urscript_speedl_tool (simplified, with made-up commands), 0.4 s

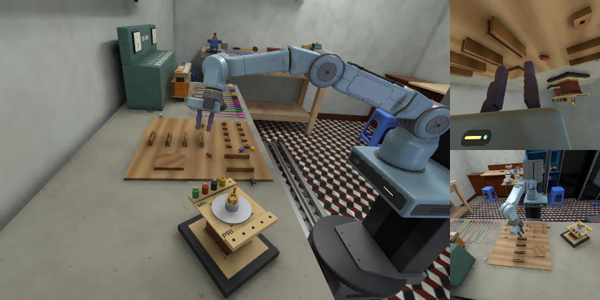R -31 308 655, -10 90 -41, 97 1 -23, 26. Base. Camera 377, 5 51 86, 100 -9 0

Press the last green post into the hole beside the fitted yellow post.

speedl(in_tool([0.000, 0.000, 0.000, 0.00, 0.00, 0.00]), a=5)
rq_move(163)
set_base([-0.001, -0.237, 0.000])
